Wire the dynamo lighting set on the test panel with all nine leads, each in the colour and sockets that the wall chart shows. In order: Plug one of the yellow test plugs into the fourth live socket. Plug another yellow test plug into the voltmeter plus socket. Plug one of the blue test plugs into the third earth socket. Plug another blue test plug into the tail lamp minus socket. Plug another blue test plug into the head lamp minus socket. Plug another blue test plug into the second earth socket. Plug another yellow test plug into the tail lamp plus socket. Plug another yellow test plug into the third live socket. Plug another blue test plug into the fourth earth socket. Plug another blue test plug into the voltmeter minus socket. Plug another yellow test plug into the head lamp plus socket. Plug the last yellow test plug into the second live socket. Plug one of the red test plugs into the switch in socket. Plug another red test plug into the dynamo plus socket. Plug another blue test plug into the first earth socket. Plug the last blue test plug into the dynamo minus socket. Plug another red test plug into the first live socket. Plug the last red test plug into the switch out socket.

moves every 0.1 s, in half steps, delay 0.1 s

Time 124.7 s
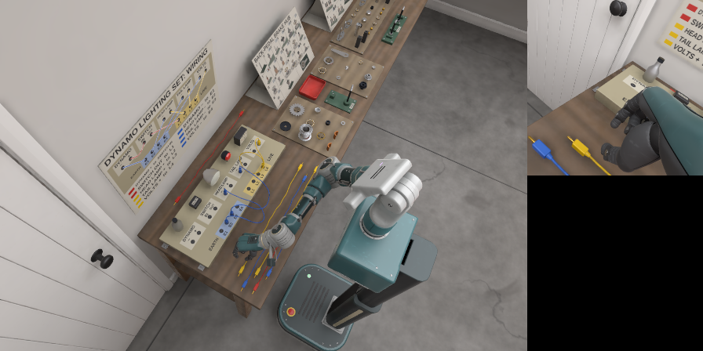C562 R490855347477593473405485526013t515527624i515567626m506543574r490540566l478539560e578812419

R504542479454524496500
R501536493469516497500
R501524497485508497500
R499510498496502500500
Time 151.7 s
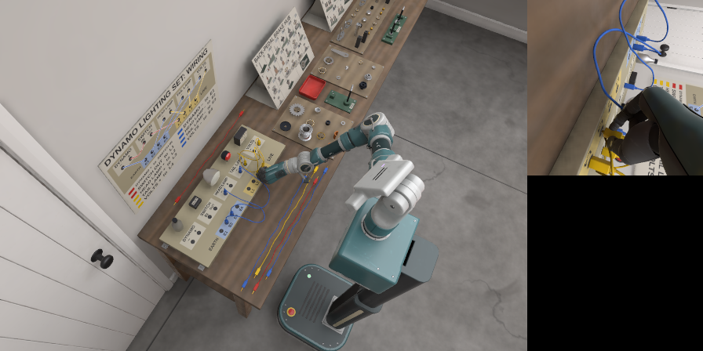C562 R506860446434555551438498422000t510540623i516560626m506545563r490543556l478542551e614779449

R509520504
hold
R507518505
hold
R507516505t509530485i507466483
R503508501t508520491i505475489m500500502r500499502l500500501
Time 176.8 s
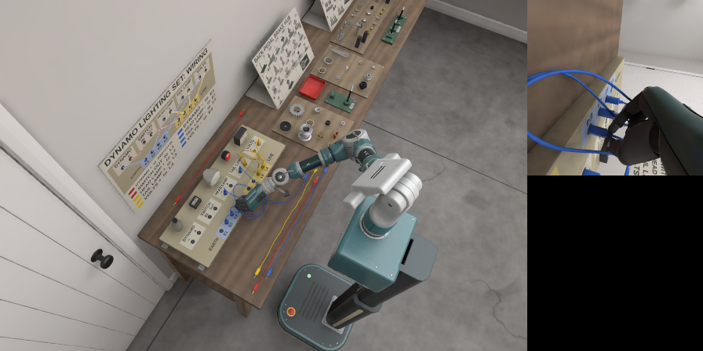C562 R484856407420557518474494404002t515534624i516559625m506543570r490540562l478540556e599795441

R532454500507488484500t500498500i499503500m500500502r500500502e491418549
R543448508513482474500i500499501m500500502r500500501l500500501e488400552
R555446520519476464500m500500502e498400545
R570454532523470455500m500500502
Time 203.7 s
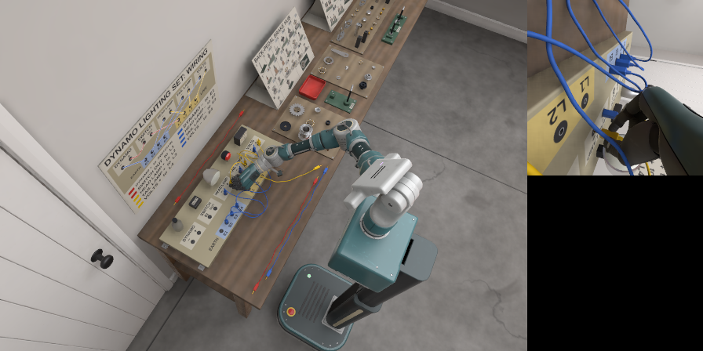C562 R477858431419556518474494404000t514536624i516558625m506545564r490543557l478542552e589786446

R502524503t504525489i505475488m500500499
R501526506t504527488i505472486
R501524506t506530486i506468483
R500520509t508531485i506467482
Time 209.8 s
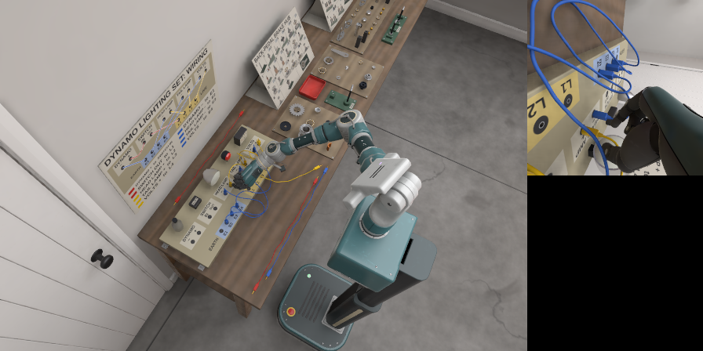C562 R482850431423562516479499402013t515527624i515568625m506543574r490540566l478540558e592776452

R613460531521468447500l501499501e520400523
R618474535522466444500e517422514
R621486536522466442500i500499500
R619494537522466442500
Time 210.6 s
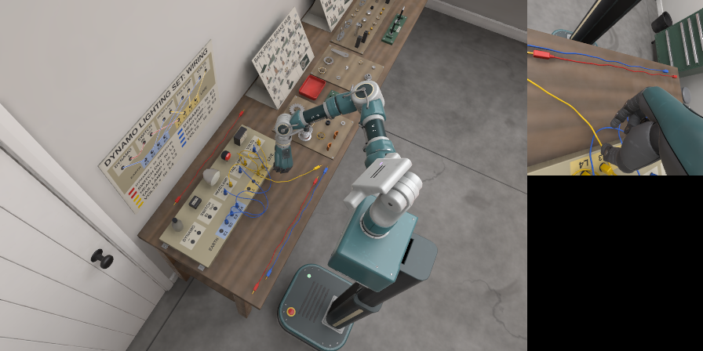C562 R530842444477596515535523409013t515527624i515567626m506543574r490540566l479539560e598748458

R613532531521466443500e478518498
R608542529521464443500e477538497
R599554525522464444500e467552493
R579564518522468449500e448562488
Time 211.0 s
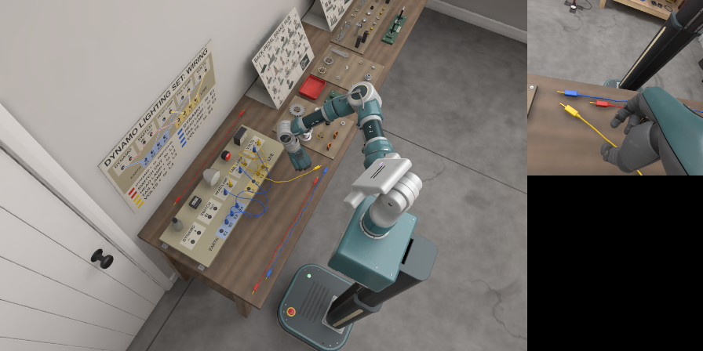C562 R555849452509596528564516425013t515527624i515567626m506543574r490540566l479539560e595750458

R557568507519472455500e437566482
R532556500512482468500e446554482
R514540497505490484500e463534486
R505520497502496495500
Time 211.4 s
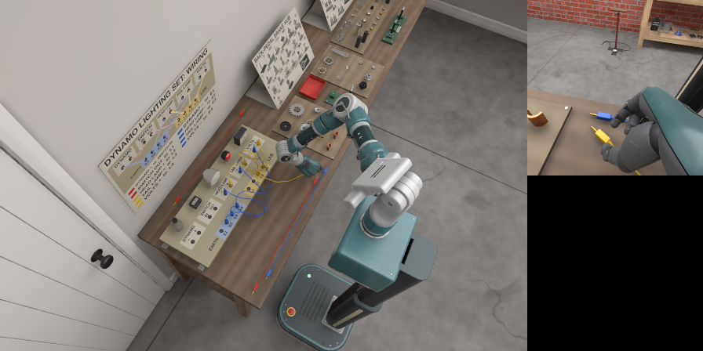C562 R568861455530585543580502440013t515527624i515567626m506543574r490540566l479539560e584762455

hold
hold
hold
R501500497500502500500
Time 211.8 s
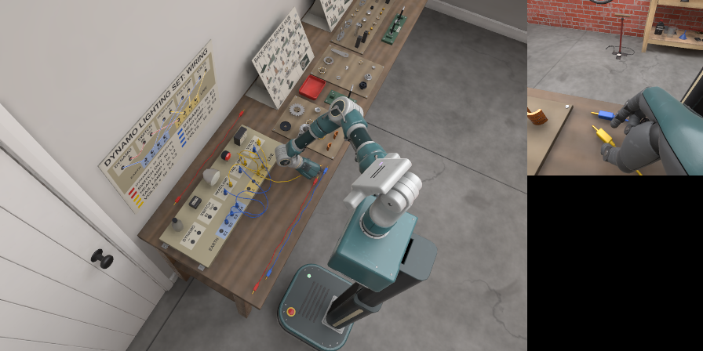C562 R569864455532584544581501441013t515527624i515567626m506543574r490540566l479539560e582764454

R502502499502516499500
R503502501503528498500
R504502503504536495500
R505504502503536496500
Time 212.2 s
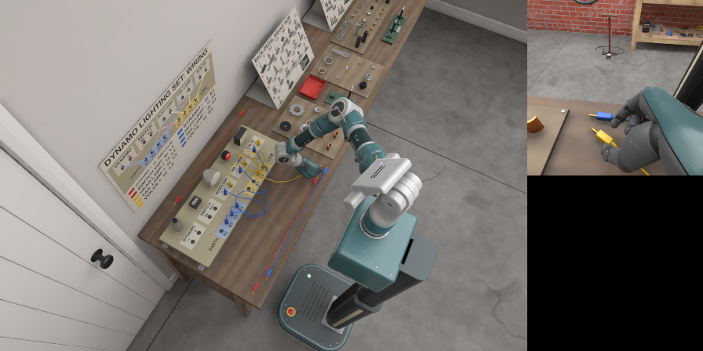C562 R569864456538583541572501431013t515527624i515567626m506543574r490540566l479539560e582765454

R505506502503538496500
R506504503503534498500
R505506502503522498500
R502508499
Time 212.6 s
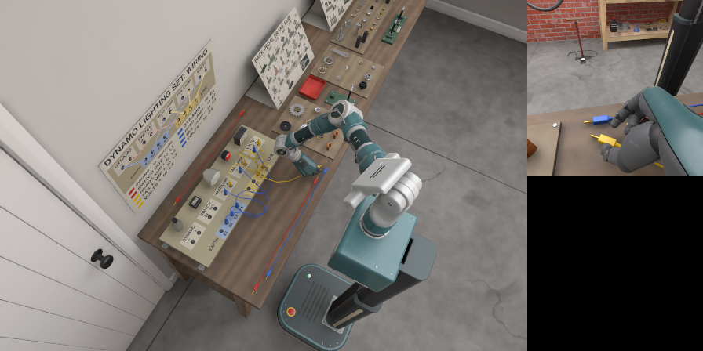C562 R571865456549581531553500415013t515527624i515567626m506543574r490540566l479539560e583767453

R500510496
R501512497
R501512497
R501510497
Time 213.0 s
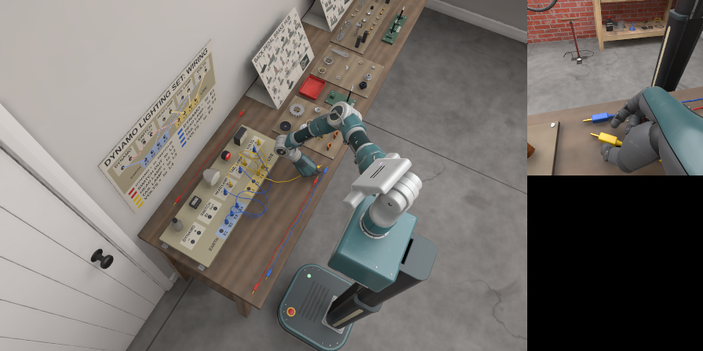C562 R571868456550581531551500414013t515527624i515567626m506543574r490540566l479539560e582769453

R501510497500500500500
R501510497
R501510497
R501498497
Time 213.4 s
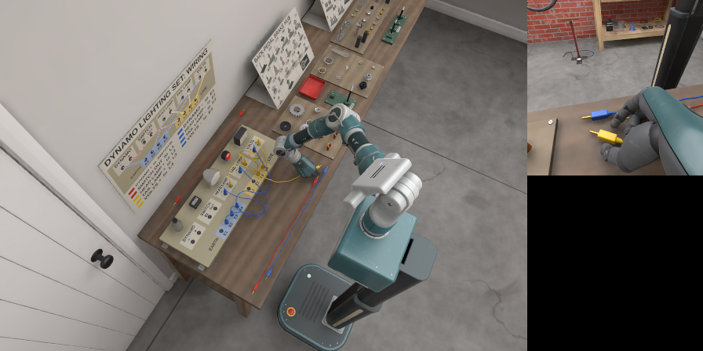C562 R570870456550581530551500414013t516527624i516567626m506543574r490540566l479539560e581771452

hold
hold
hold
hold
Rt499501501
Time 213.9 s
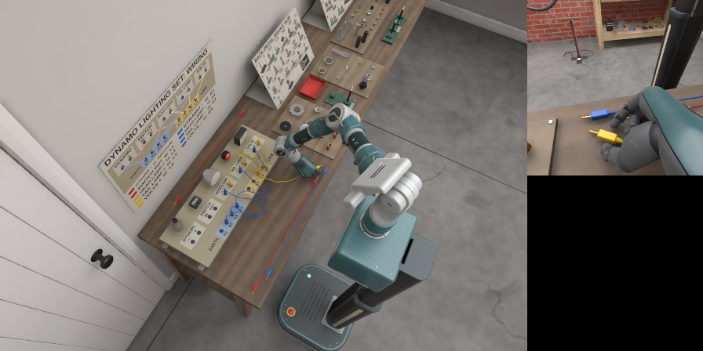C562 R570870456550581530552500414013t515527624i515567626m506543574r490540566l479539560e581771452

Rt500502501i500496500
Rt500504500i500494500
Rt500506500i500494500
Rt499506500i500494500
R503500496t499505500i500494500
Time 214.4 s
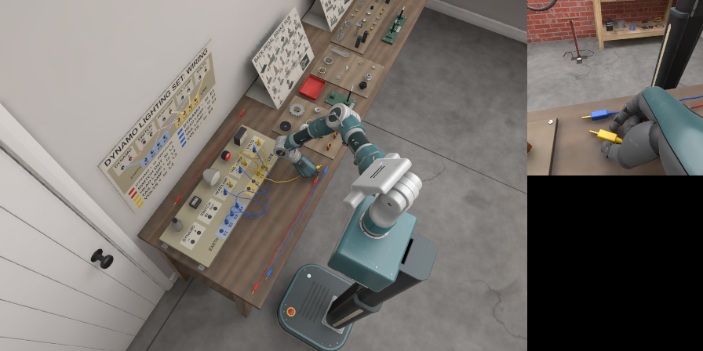C562 R570870456550581531552500414006t516531625i516561626m506543574r490540566l479539560e581771452

Rt499506500i501494500
Ri501493499
Rt499507498i501494498m500500499
Rt500512496i502490496m501500497r500500498l500500498
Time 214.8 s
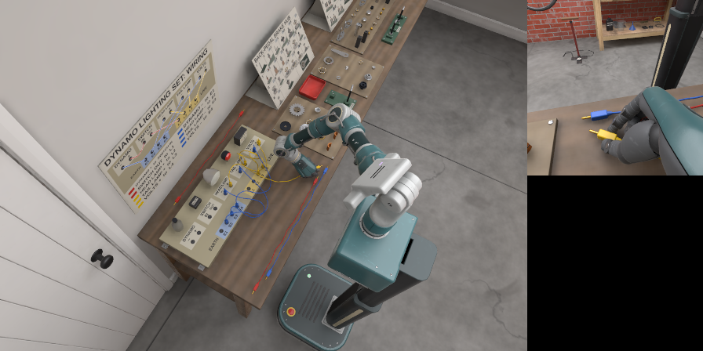C562 R570870456550581531552501414002t516533626i516557626m506543574r490540566l479539560e581771452

Rt501517493i503485494r500500497
Rm500500497l501500497
R501500497t500517494i502484494m500500497r500500497
Rt500512497i501488496m500500497r500500497l501501497
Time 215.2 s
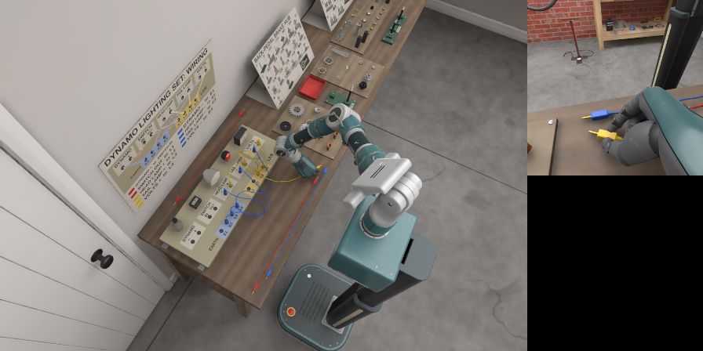C562 R571870456550581531551500414000t516535624i517556626m506543571r490540563l479539557e581771452

Rt500508498i500492497m500500497
Ri501491497m500500497r500500497l500500498
Rt500510497i501489496m500500497l500500498
Rt500512497i502487496m500500497r499501497l500500498
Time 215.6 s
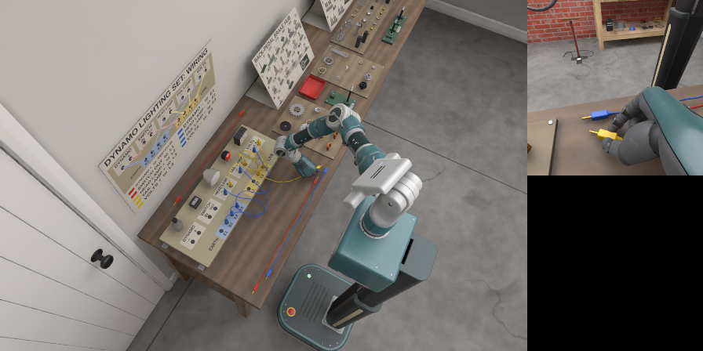C562 R571870456550581530551500414001t516535625i516557626m506544567r491540560l479540554e581771452

R499496498t500514496i502485495m500500497l500501498
R494482494500502504500t501515495i503484494m500501498
R488462491500506512500t501514496i502486495m500501498r500501499l500501499
R472438486499514526500t501510497i501490497l500501499
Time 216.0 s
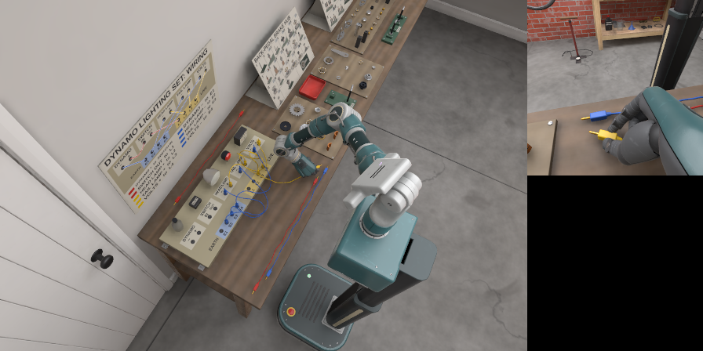C562 R570868456549582530551501414001t515535625i516556626m506544564r490541557l479541552e582770452

R454424480497520540500t501509497i501491497r500502499
R436424476497526552500t502510497i502489496
R426432475497528557500t502509498i502490497
R419442474495530558500t502511497i502490496
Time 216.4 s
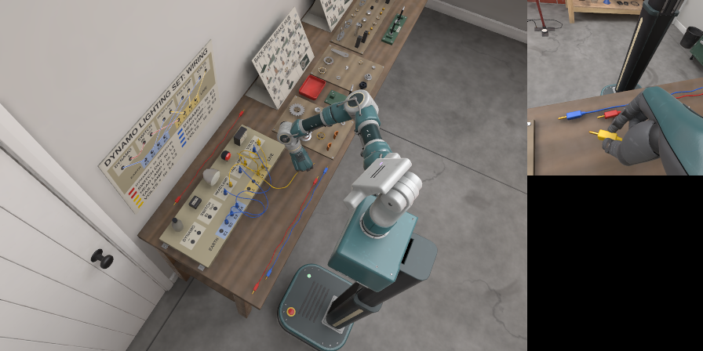C562 R558854452526594523535513407001t516534625i516556626m507545563r490543556l478541551e595759457

R414450473495528558500t501513496i502488496
R411458472495528558500t501514495i502487495
R408464471496528559500t501515495i502485495
R407470469496530559500t502516495i503483494
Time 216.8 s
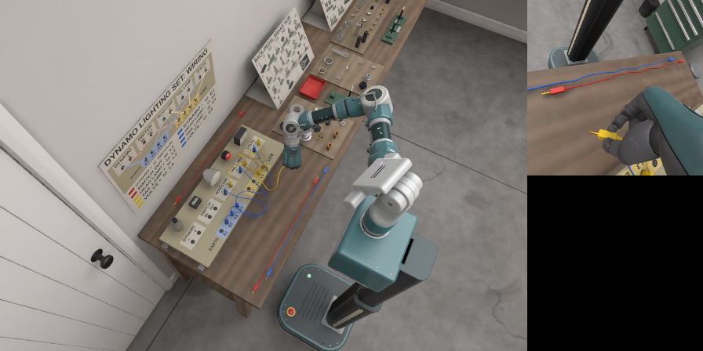C562 R539844446491598518508519402001t516535625i516557626m507545563r490543556l478541551e607754457

R406476468496530559500
R405482466496528559500
R404492467496528559500
R405510466496528559500
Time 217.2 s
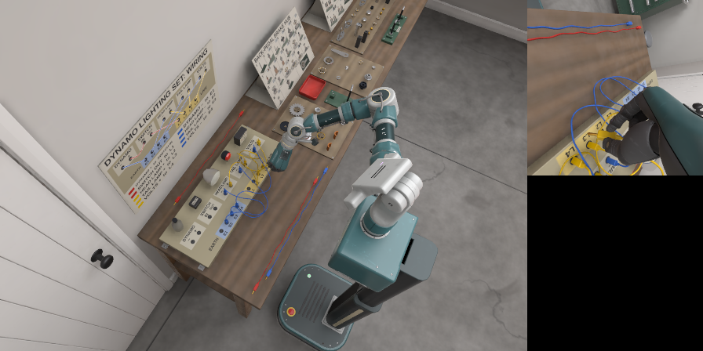C562 R518838441456587522480514403000t516535625i519556626m507545563r490543556l478541551e613754457

R415526467496526555500
R448536476498520542500
R476540486500514532500t504516495
R491540489500512525500e527582471
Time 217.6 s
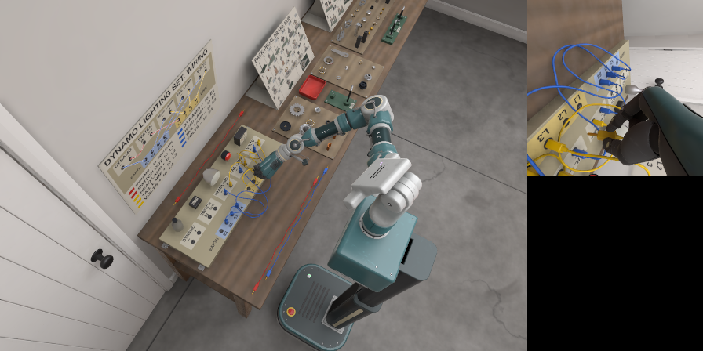C562 R502842437434569529461502408000t515535625i519556626m507545563r490543556l478541551e611763455

R495540491499512523500e529584466
R496534493500508516500t503514495i500485494e524574466
R500530496500504509500t503512496i499487495e520558470
R501516497501502506500t502508498i499491497e513532482
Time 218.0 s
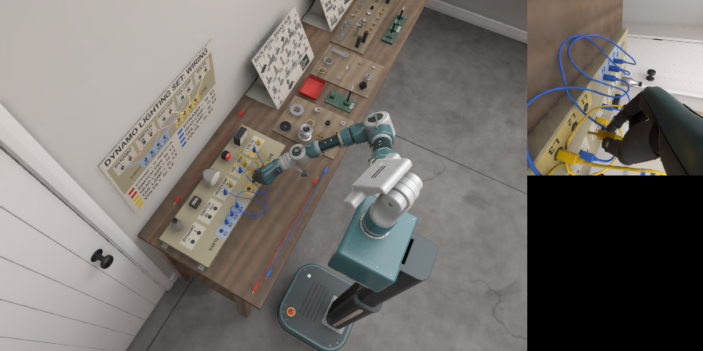C562 R501850436427560534455496411001t517535625i518556626m507545563r490543556l478541551e616779449

Ri500492497m500500501l500500501e505512493
Rm500500502r500500501
Rt500509497
hold
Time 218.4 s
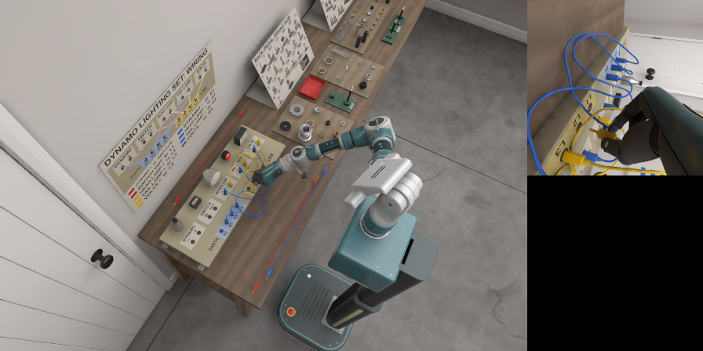C562 R501851436426558534455495411001t518534625i516557626m507545564r490543557l478541552e617782447

hold
hold
R500496496
hold
hold
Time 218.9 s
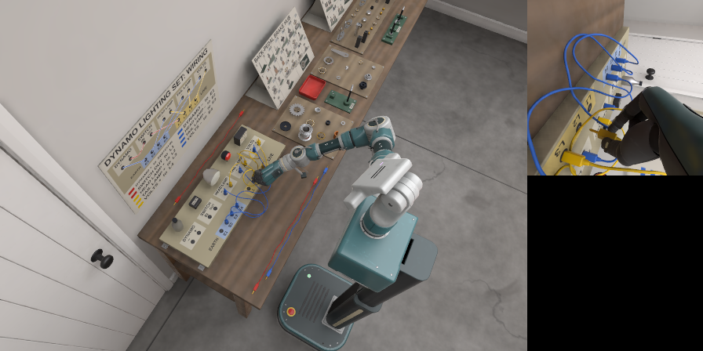C562 R501851436426558534455495411001t517534625i516557626m507545565r490543557l478541552e617782447

R501500497
R501504497505500497500
R502510495510500497500
R500512496512500498500
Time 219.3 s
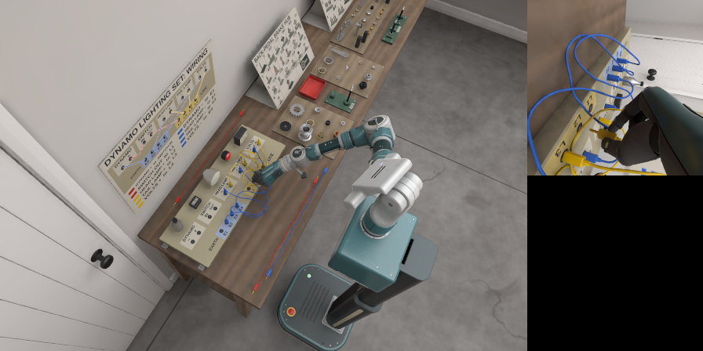C562 R501852436427559536455498411001t517534625i516557626m507545565r490543557l478541552e617782448

R501514493512500498500
R500510496t499508498
R503510496
R502508499
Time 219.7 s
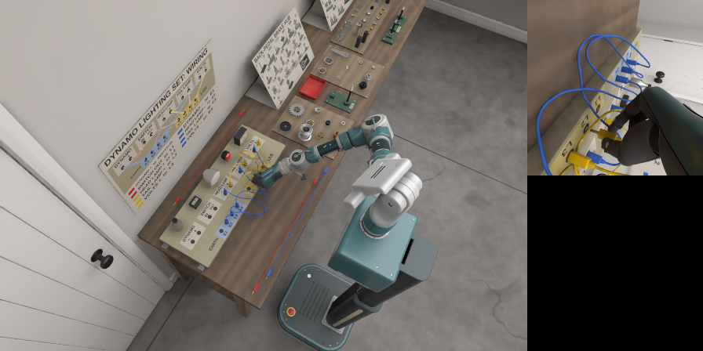C562 R501854436428557539455504411001t517534625i516557626m507545565r490543557l478541552e615781448

R501508497
R501506497
R501504497
Rt502509498i502491497
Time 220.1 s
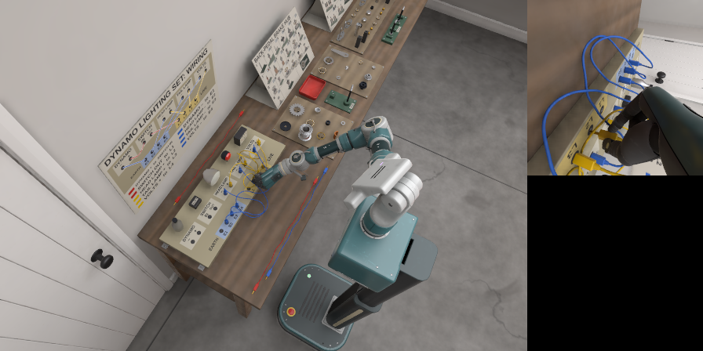C562 R501856436428557539455504411001t515534625i516557626m507545565r490543557l478541552e615783447

Rt502511497i502489496
Rt502512497i502488496m500500499r500500499
Rt502513496i502486495l501500499
Rt503516495i503484494
R501498497m500500499
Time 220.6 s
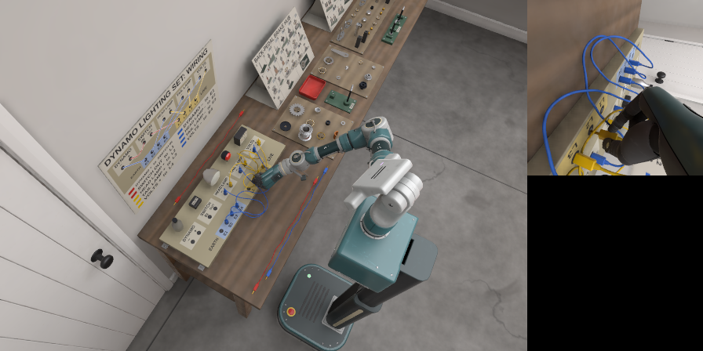C562 R501856436428557539455504411001t516535625i516557626m507545564r490543557l478541552e615783447

R501494497
R501490497
R501488497t501513496i501485495
R501490497t501509497i501490496r500501499
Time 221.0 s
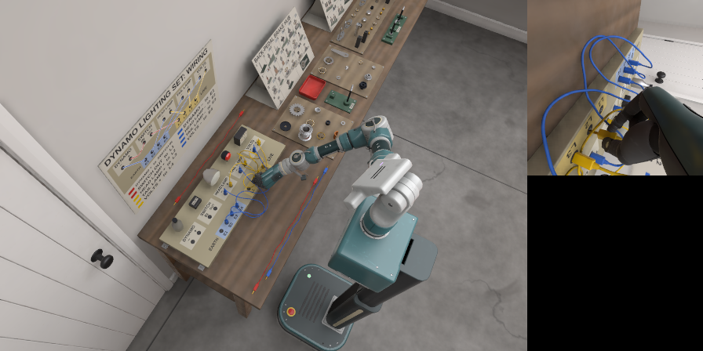C562 R502855436428557539455504411001t517535625i517556626m507545563r490543556l479541551e615782448

Rt501508498i501491497r499500500
Rm500500501r500500501l500500501
hold
Ri501492497m500500502
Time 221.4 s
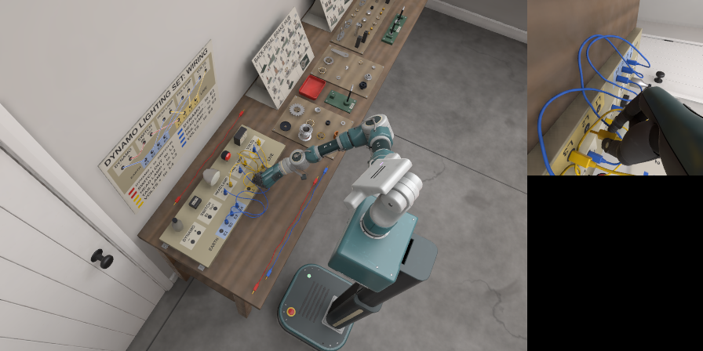C562 R502854436428557539455504411001t517534625i516556626m507545563r490543557l478541551e615781448

R500498496496500500500
R500498496492500502500
R501502497
R501506497
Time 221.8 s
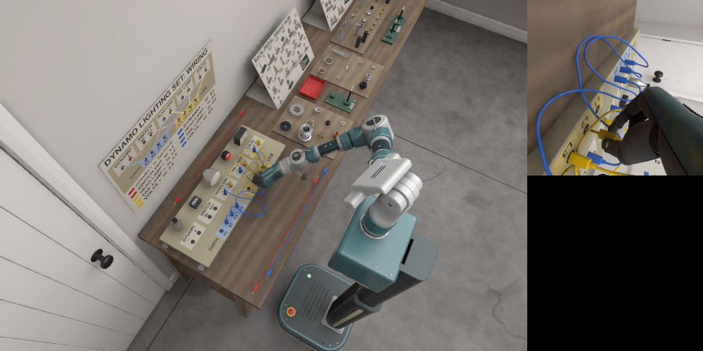C562 R501854435428558538455501411001t517534625i516557626m507545565r490543557l478541552e616782448

R501506497
R500508496
R501506497
R501504497
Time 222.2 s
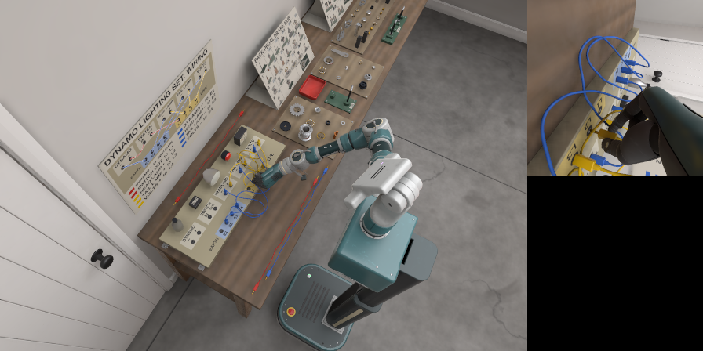C562 R502856435427558537455500411001t517534625i516557626m507545565r490543557l478541552e616784447

R501502497
hold
Rt499509497r500499501
hold
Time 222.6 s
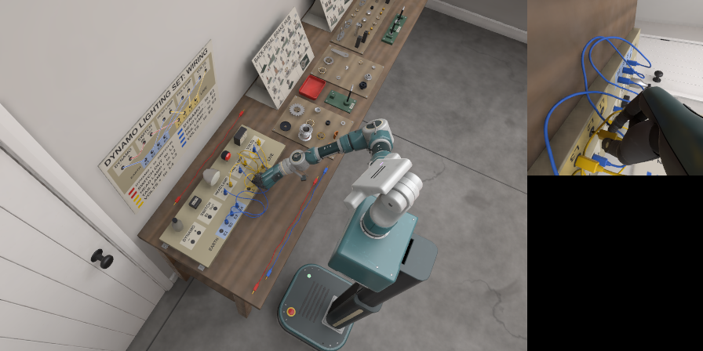C562 R502857435427558537455500411001t516534625i516557626m507545565r490543557l478541552e616785446

Rt500510497i502490497l500499501
R502500499t501515495i503485495
R503502501t501518494i503482493m500500499r499501499l500500499
R503508501m500500498r499501498
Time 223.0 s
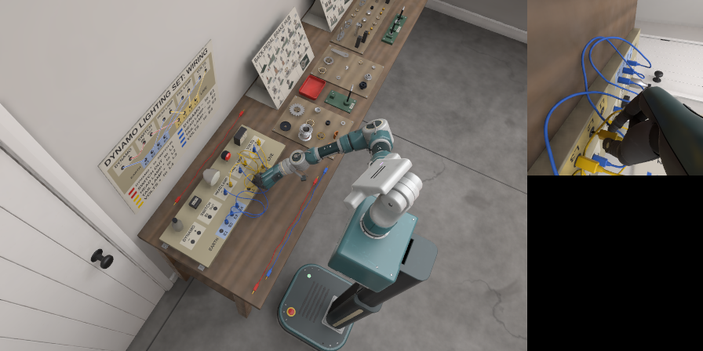C562 R502857435427558537455500411001t515535625i517557626m507545565r490542558l478541553e616785446

R503512501t501519493i503480492
R504516503t502523491i504477490
R503520505t503526490i505474488l501501500
R502524508t505529487i506470485
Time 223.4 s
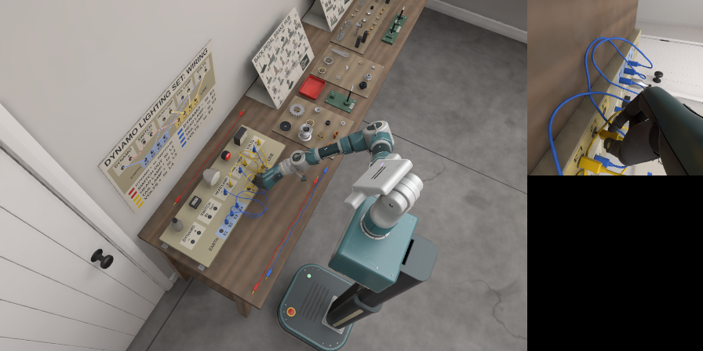C562 R502858436427557537455500411000t514536624i516557626m507545563r489543557l478541551e616787445

R501524506t507531485i506467482
R502522508t508534483i507464480
R503522510
R505522509
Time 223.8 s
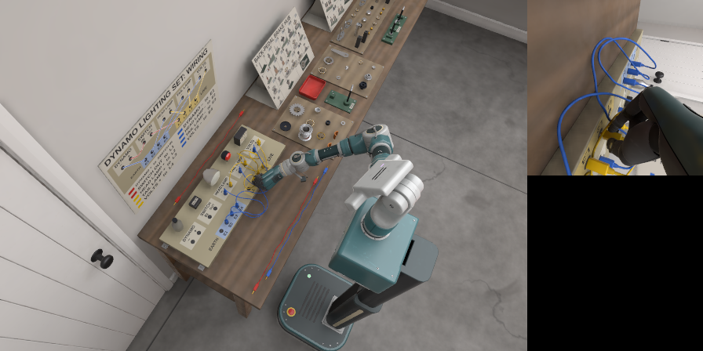C562 R502860436426557537455499411000t510537624i516557626m507545563r489543557l478542551e616789443

R508522507
hold
hold
hold
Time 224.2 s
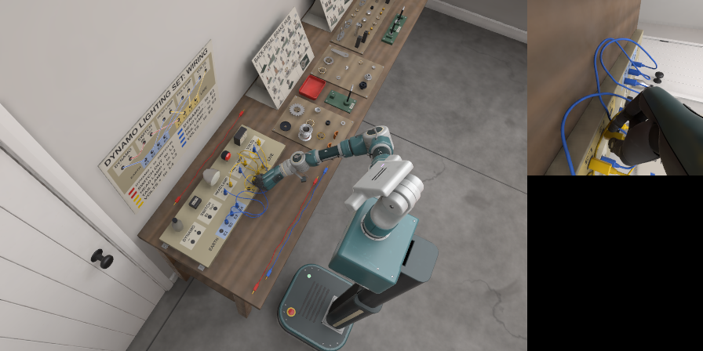C562 R502861436426557536455499411000t508538623i516558626m507545563r489543557l478542551e617790443

R503508501t510529486i507466482
R498500497t509515494i504480491m500500503r500500502l501498502
R498500497t507499500i500498498m500497506r501498507l501498507
R501498497t506493501i499506499m500499506r500498505l500498505
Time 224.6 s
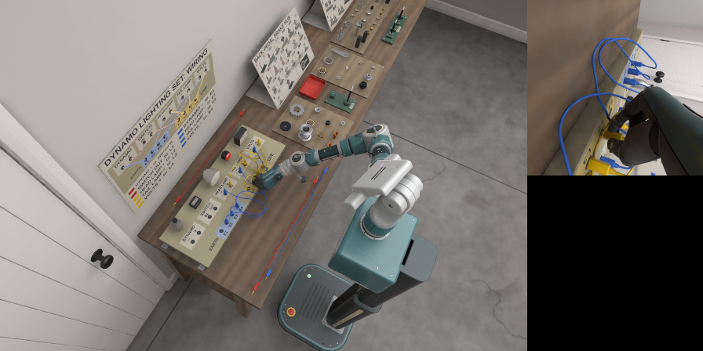C562 R502860436427557537455499411000t510537623i518557626m507544565r490542558l479541553e617789444

R502488499t506493501i498506499m500500506r500499503
R496472497t504494501i499505500m500500502r500500502l500500502
R493466495t500498500m500500502
R491472496t499500500i499500500m499500502r500500502
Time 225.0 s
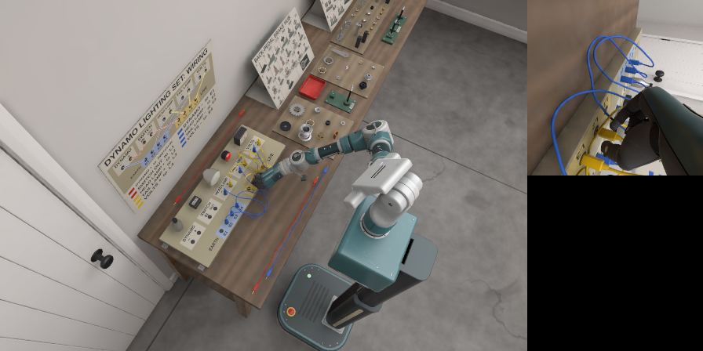C562 R501857436427558537454500411009t516529624i515564625m507543571r490541563l478539558e616786446

R494484497i500499500r500500502l500500501
Rm500500502
R501498497
Rt500503500i500498500r500499501
Rt500505500i500496500
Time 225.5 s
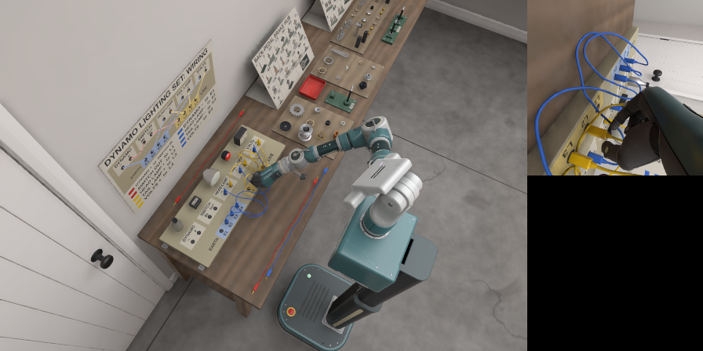C562 R500855436427558537455500411008t515530624i515563625m507543574r490541565l478539559e615783447

Ri501495500
Rt500504500i501495500
Rt500504500i501495500
Rt500504500i500495500
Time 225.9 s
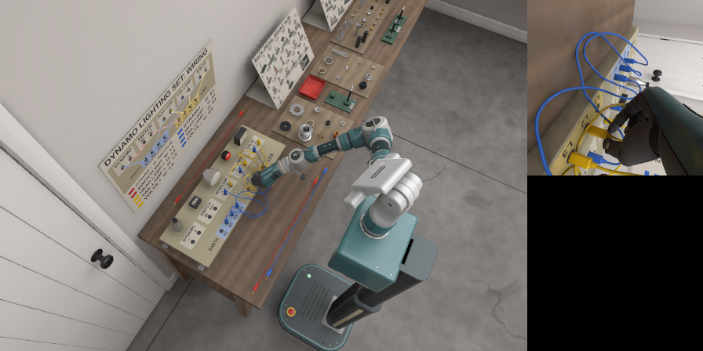C562 R500855436427558537455500411000t515535624i516558625m507543574r490540566l478539559e615783447

Rt500505500i500495500
Rt500501499i500499499
Rt501510497i502490497m500500499r500500499
Rt502518494i503483494m500500497r500500497l501500498
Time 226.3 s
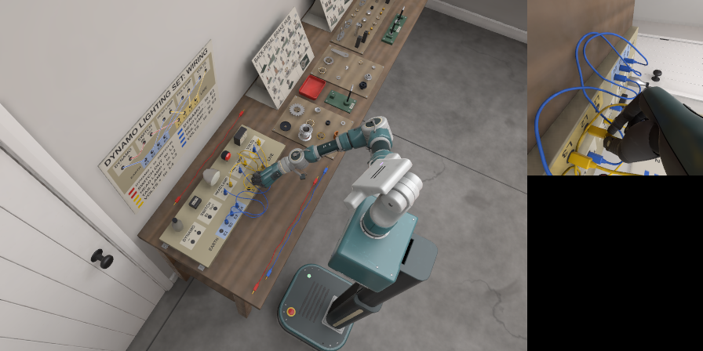C562 R500854436427558537455500411000t515537625i516555626m507543574r490540566l478539559e615783447

Rt502522492i504478491
R501502497t502522491m500500497r500500497l501501497
R502506499t502519493i504482492m500500497r500500497
R502510499t502516494i503484493m500500497r500500497l500500498
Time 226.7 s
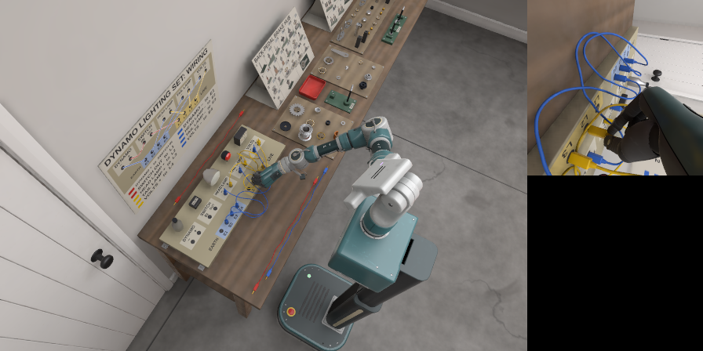C562 R500854436427558537455500411000t515539624i516554626m507543570r490540563l479540556e615783447

R503516501t502519493i503482492m500500497r500500497l500500498
R504518503t503521492i504479491m500500497r500500497l500500498
R506524506t503523490i502477489m500500497l500501498
R507528508t500521492i497482492m500500497r500501498l500501498
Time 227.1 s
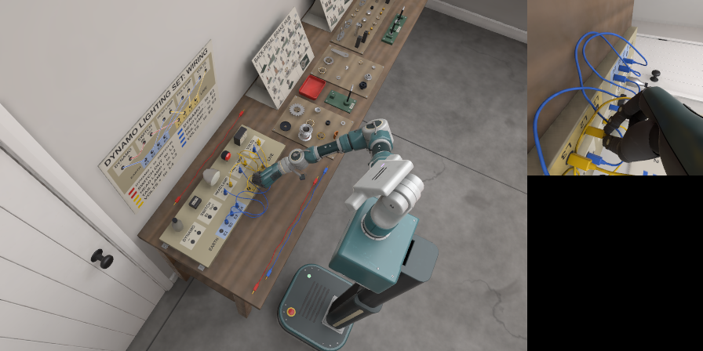C562 R500855436427557537455500411000t516538625i520552626m507543566r490540559l479540554e615785446

R504520507t503522491i502480491m500501498l500501498
Rt505523491r500501499
R501520506t504524490i503478489m500501499r500501499
R501520506
hold
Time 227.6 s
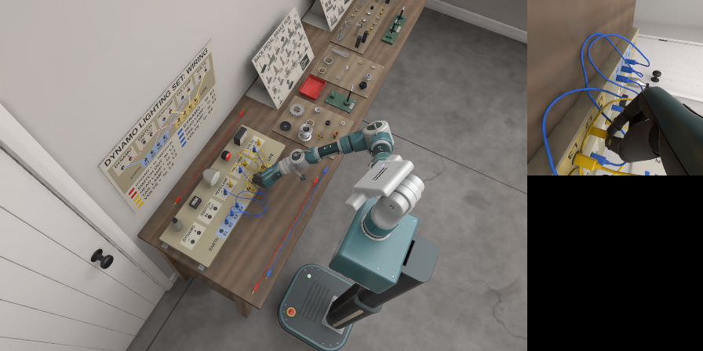C562 R501856436426557537455499411000t513539624i516553625m507545564r490541557l478541552e616786446

Ri504477489r499501499
R500514504t505521491i504479491r499501500
R500504500t504510496i502491496m500499503r500499502l501499502
R498500497t503495499i500506499m500499508r500499506l501498506
Rt502488500i499512500m500499509r500499505l501498507
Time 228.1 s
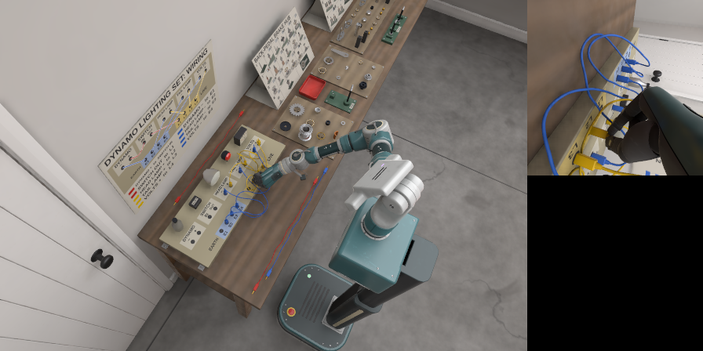C562 R501856436427557537455500411000t513539624i516554625m507544565r490541558l479541553e616786446

R502496495t501487500i498514500
R508486493499498498500t501490501i498512501r500500502l500499502
R517472490498490492500t500497500i499503500m499500502r500500502l500500502
R531464490495478482500t500501500i500499500r500500502l500500501e497430531
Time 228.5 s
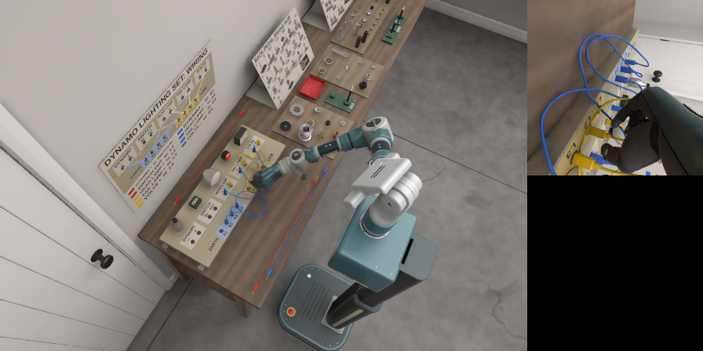C562 R502855436427559536456500410015t515526624i515569625m507543573r490541563l479539559e616784447

R545462495492466473500r500500502
R563470502491458464500r500500502
R570480507495452462500
R573488507501448461500
